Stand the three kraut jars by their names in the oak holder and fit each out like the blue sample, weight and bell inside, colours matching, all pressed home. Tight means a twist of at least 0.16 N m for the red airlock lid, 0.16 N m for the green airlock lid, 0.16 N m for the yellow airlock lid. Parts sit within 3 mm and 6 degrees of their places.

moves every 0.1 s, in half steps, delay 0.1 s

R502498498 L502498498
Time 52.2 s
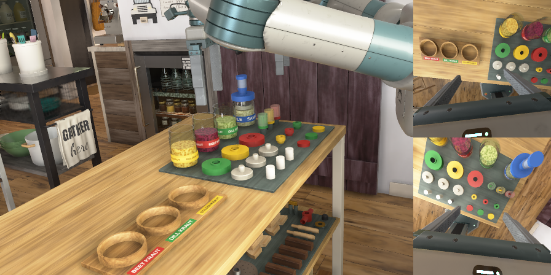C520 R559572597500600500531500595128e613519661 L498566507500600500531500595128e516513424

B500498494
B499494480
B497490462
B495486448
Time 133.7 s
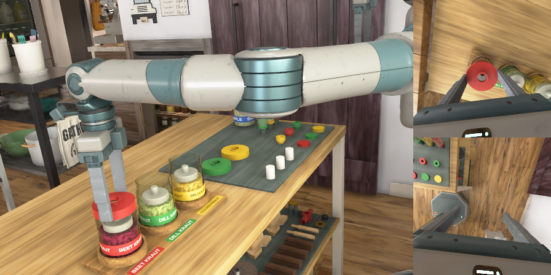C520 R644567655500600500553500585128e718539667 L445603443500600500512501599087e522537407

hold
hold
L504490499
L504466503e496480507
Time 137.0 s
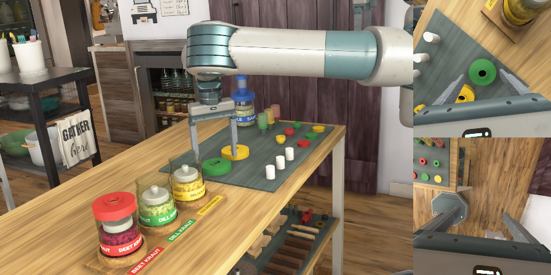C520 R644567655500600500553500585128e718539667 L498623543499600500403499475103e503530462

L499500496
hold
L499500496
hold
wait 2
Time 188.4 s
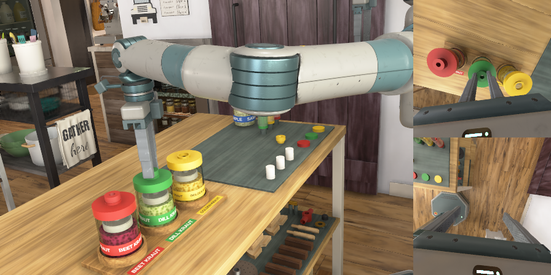C520 R644567655500600500553500585128e718539667 L461598469499600500513500599028e521536408

hold
L502500498
L502498498500500498517
hold
L502496498
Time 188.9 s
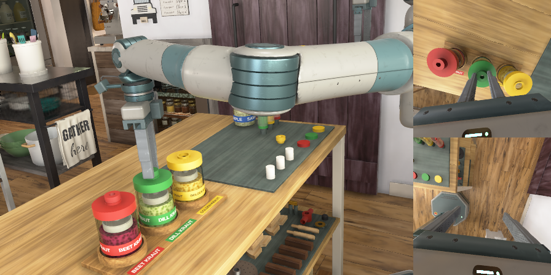C520 R644567655500600500553500585128e718539667 L461598469500600500513500599045e521536408

hold
L502492498
L504468501
L509438508
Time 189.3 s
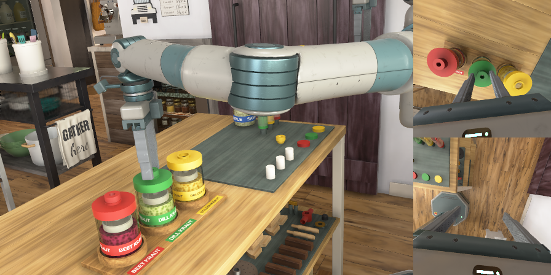C520 R644567655500600500553500585128e718539667 L461597469500600500513500599045e521535408

L525408530e494464517
L546398556500500502503e490454527
L570424586e487460532
L588466608500502500500e482472539
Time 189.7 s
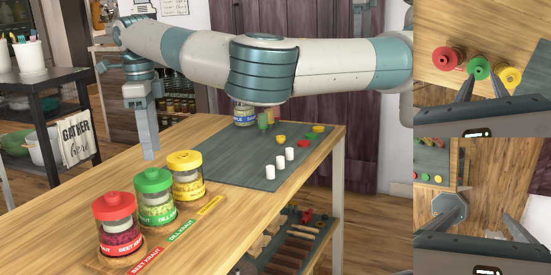C520 R644567655500600500553500585128e718539667 L466583475500600501513500599048e520529411

L597508616e477486544
L598534620500502498500e471492553
L600548621e467498563
L600552621e465496570
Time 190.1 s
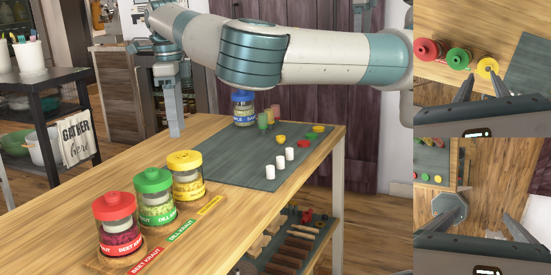C520 R644567655500600500553500585128e718539667 L481584495499600500514500599048e516527419

L600554621502502498500e465494581
L600554621
L600554621
L600554621502502498500
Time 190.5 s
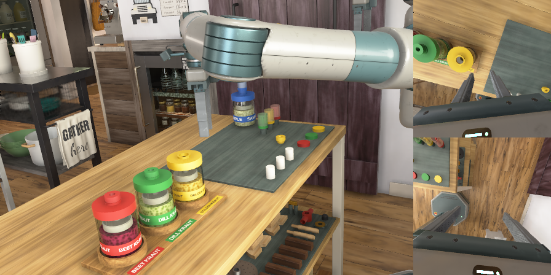C520 R644567655500600500553500585128e718539667 L498593516499600500514500599048e510526434

L598554620
L598552620e471504631
L598552620e477506640
L600552621502502500500e484506646
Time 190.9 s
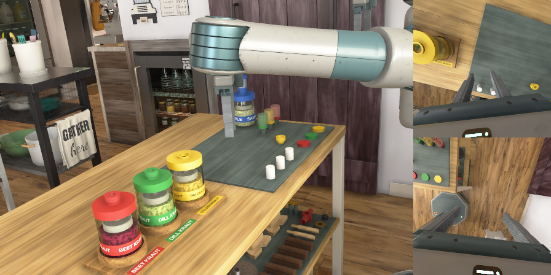C520 R644567655500600500553500585128e718539667 L514602536500600500515500599048e504526455

L598552618e492516649
L598552618e500522651
L596552618502502498500e509526653
L596552618e519530655
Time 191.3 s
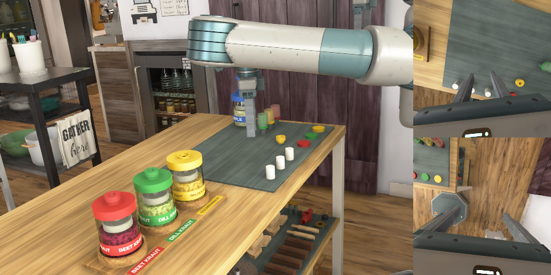C520 R644567655500600500553500585128e718539667 L530611557499600499516501599048e504529481

L596550618e528532653
L595550614502502498500e535536646
L583542601
L567536579502502500500
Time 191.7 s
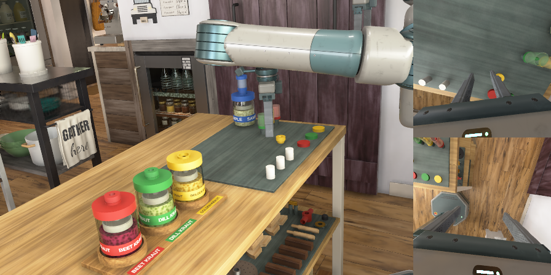C520 R644567655500600500553500585128e718539667 L546620577500600499517501599048e509534506

L541520549
L522510523
hold
hold
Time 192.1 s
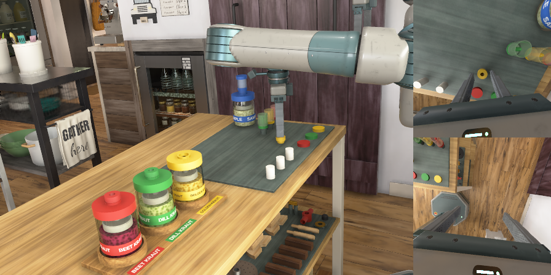C520 R644567655500600500553500585128e718539667 L553624586500600500517500598048e512537514

hold
hold
hold
hold
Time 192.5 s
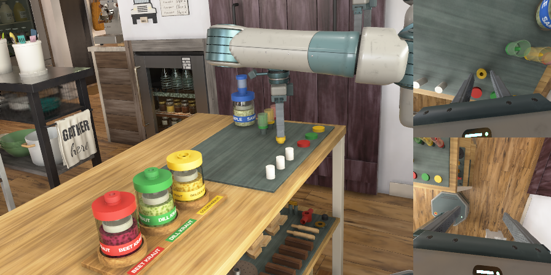C520 R644567655500600500553500585128e718539667 L553624586500600500517500598048e512537514

L499498496
hold
L499498496
hold
hold
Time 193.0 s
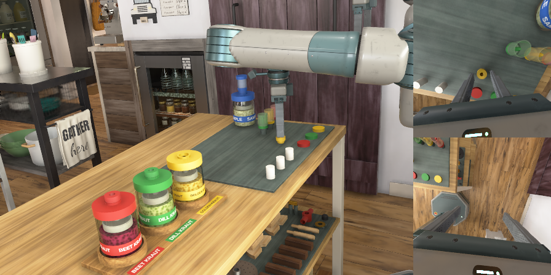C520 R644567655500600500553500585128e718539667 L553624586500600500517500598048e512537514

L499512496
L499524496
L499528496
L501520496
L500512498
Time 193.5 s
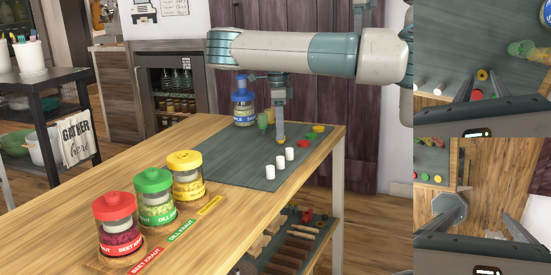C520 R644567655500600500553500585128e718539667 L553627585500600500517500598048e512539514

L500504498500500500470
hold
hold
hold
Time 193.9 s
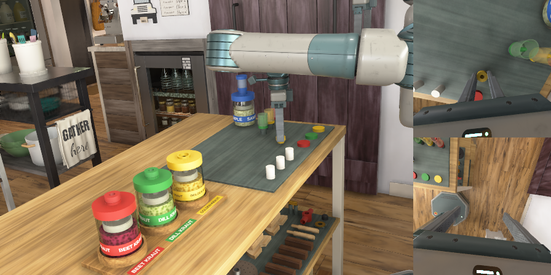C520 R644567655500600500553500585128e718539667 L553628585500600500517500598028e512540514

L501494496
L499468496
L496436491
L486396481
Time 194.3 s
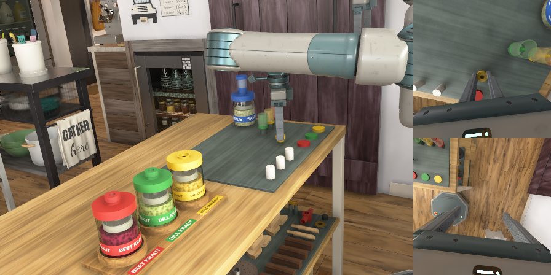C520 R644567655500600500553500585128e718539667 L552624585500600500517500598028e511537513

L477372465e492422451
L456366444e487418426
L442376425498498500500e483428407
L426396405e477446383
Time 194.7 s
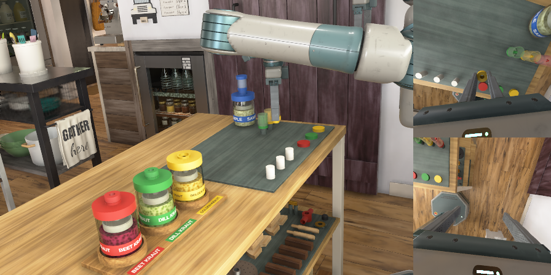C520 R644567655500600500553500585128e718539667 L546603578500600501517499599028e509524501

L414416392498498500500e478464371
L406438383500498500500e480480359
L403456378e485494356
L399472375498498500500e489504353
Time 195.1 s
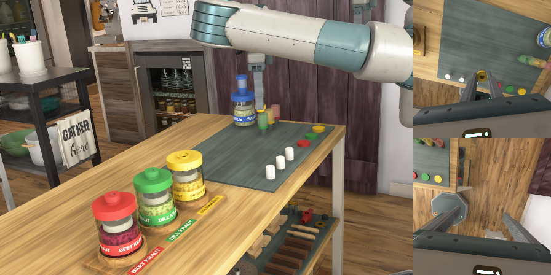C520 R644567655500600500553500585128e718539667 L531591559500600501516499599028e505519477

L400482373498498500500e497512358
L398490373e504518362
L398492373500498502500e511522367
L398494373500498502500e516526373
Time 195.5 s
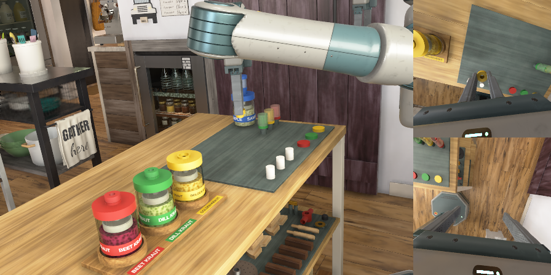C520 R644567655500600500553500585128e718539667 L513589538501600501515499599028e506522453

L398494371e521528378
L398498371498498502500e525526389
L396500370498496502500e529524398
L398504373
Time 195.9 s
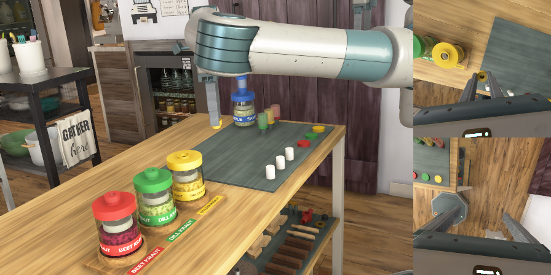C520 R644567655500600500553500585128e718539667 L496588516500600500514500599028e510526432

L401510377
L416520395
L435528419
L463524452
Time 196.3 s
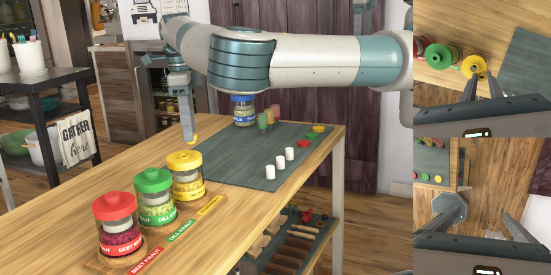C520 R644567655500600500553500585128e718539667 L481591498500600500513500599028e514531420

hold
hold
hold
hold
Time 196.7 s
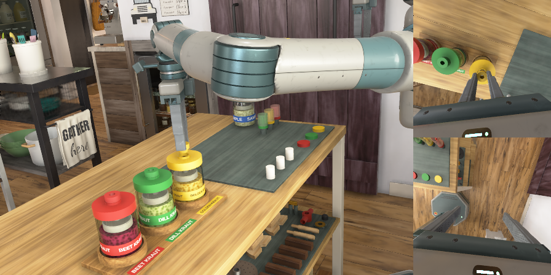C520 R644567655500600500553500585128e718539667 L479593495500600500513500599028e515533419

L500498498
L500500498
L500504500
L500510500
L500514500
L500516498
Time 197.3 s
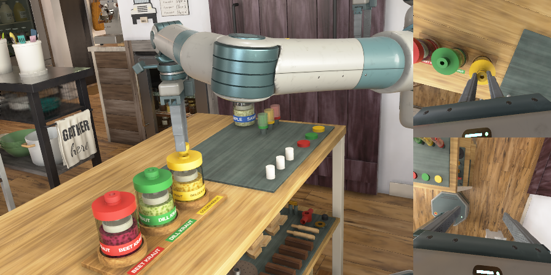C520 R644567655500600500553500585128e718539667 L478594495500600500513500599028e515533419

L502518498
L500520498
L501524496
L501530496e500504498
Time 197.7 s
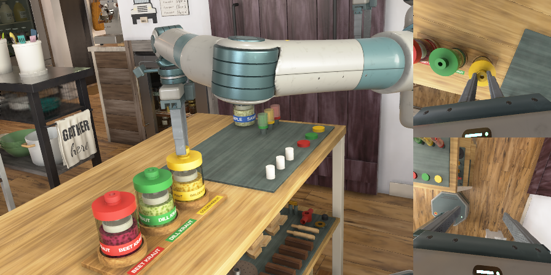C520 R644567655500600500553500585128e718539667 L478596496499600500513500599028e515534419

L499536494
L499538494
L499536494
hold
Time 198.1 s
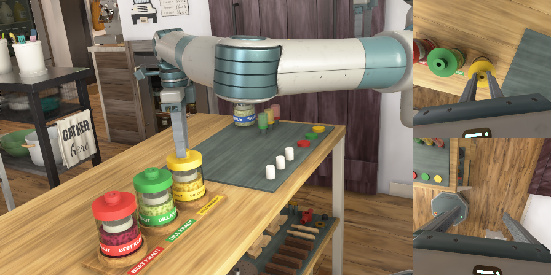C520 R644567655500600500553500585128e718539667 L478598495499600500513500599028e515534419

hold
L499526494
L501512496
L501506496
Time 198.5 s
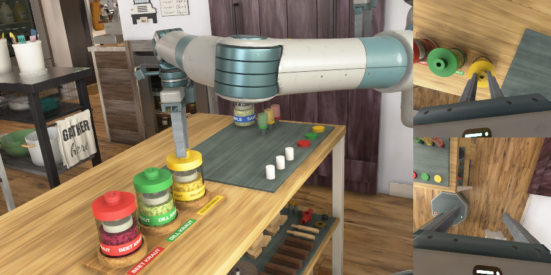C520 R644567655500600500553500585128e717539667 L478598496499600500513500599028e515534419

L503504496500498498500
hold
hold
hold
hold
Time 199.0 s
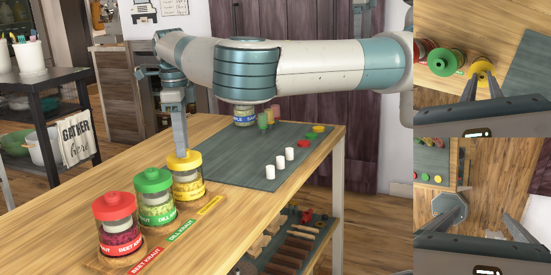C520 R644567655500600500553500585128e718539667 L478598496499600500513500599028e515534418

L501502496
L501498496500500498518
hold
hold
hold
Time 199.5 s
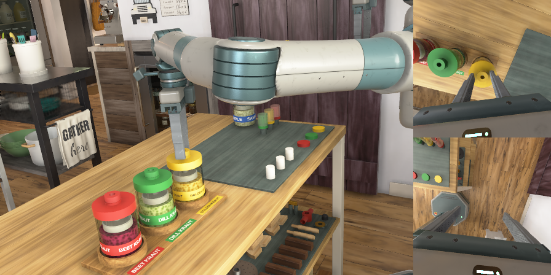C520 R644567655500600500553500585128e718539667 L478598495500600500513500599046e515534418

L504492501
L504466503
L506436509
L518404530500498500500
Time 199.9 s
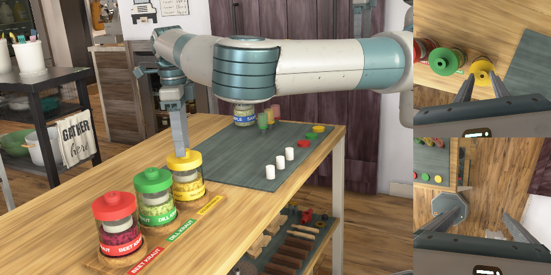C520 R644567655500600500553500585128e718539667 L478593496500600500513500599046e515532419

L535388556500496500506e486446550
L555404591500494500500e479440573
L568436616500492500500
L577474632498490500500
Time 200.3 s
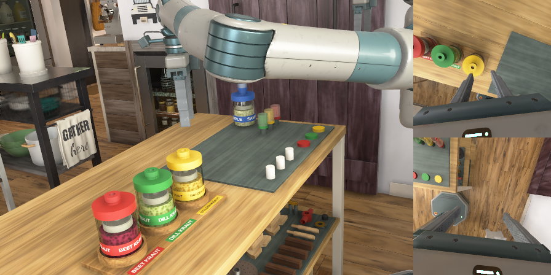C520 R644567655500600500553500585128e718539667 L486578509500600500509500600052e512523429

L580500639500490500500
L583516642500490500500e473476621
L584522640502490498500e478480626
L584522640502490498500e483482633
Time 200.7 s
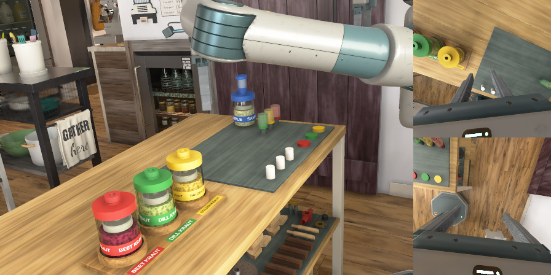C520 R644567655500600500553500585128e718539667 L499579533499600499503501600052e507519449

L582522639502490498500e488488636
L581522641502490500500e495490644
L582522639502490500500e503494646
L582522639502490500500e511498647
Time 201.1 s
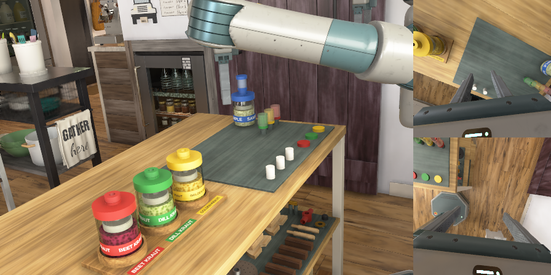C520 R644567655500600500553500585128e718539667 L513583557500600499497501600052e506516473

L582522639502490498500e520500649
L582522639502490498500
L582522639502492500500
L582522639502492500500
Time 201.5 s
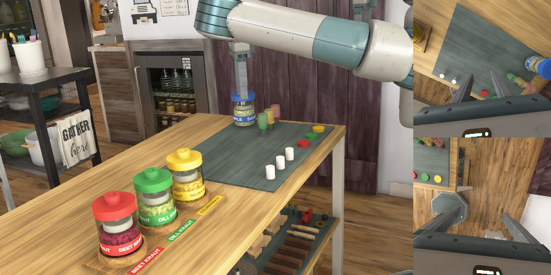C520 R644567655500600500553500585128e718539667 L526587581500600499491501600052e510516498

L582522639502490500500
L582522639502490500500
L580522639502490500500e575518642
L580526639502490500500e585522640
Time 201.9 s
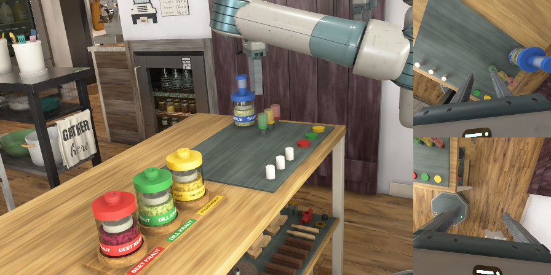C520 R644567655500600500553500585128e718539667 L540591606500600499486501599052e521519523

L578534637502490500500
L574554628502490500500
L566572614504490503500
L548584583504492503500
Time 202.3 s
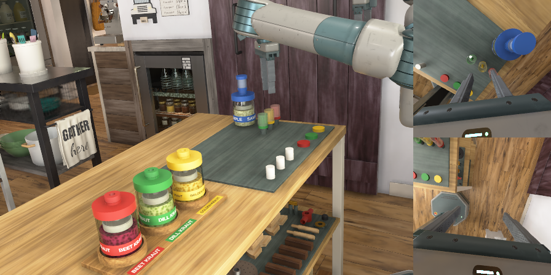C520 R644567655500600500553500585128e718539667 L553599628501600499480501598052e536526545

L528582551504494501500
L512558523
L503530507502498500500
hold
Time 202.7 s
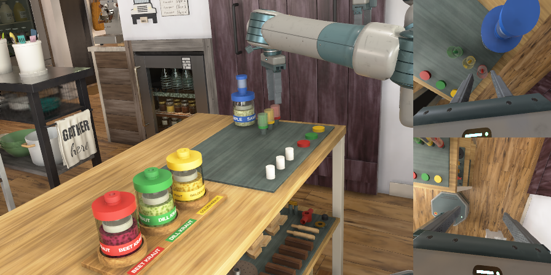C520 R644567655500600500553500585128e718539667 L557610635501600500477500597052e542534551

hold
hold
L499498496
L499510496
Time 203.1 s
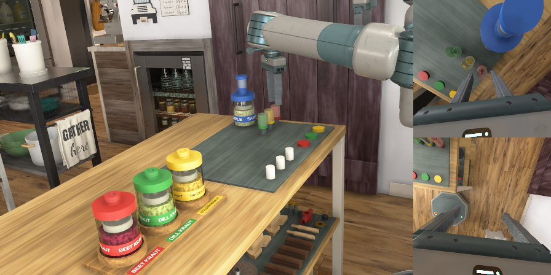C520 R644567655500600500553500585128e718539667 L557611635500600500477500597052e542534552

L499530496
L499542496
L501538496
L501524496
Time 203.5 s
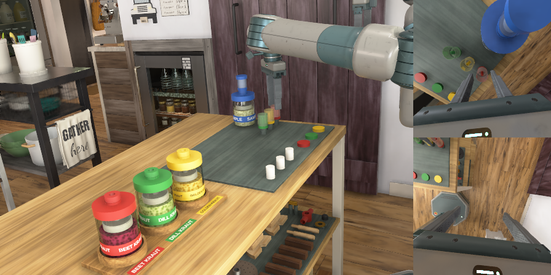C520 R644567655500600500553500585128e718539667 L556617635500600500477500597052e541537552

L501512496
L501504496500500500472
hold
hold
